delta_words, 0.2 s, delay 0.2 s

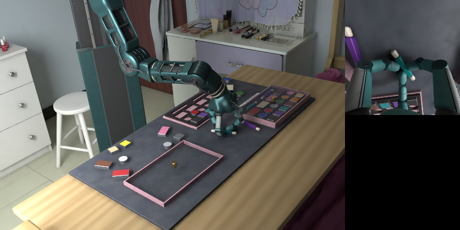R 109 719 1176, 0 100 0, -99 0 -12, 16, tips 0 -16 135, 15 9 136, -13 8 135. Base. Camera 730, -5 47 88, 100 10 0

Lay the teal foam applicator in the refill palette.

R up 7 close 15t500502499i493496496m504497497 B500500500
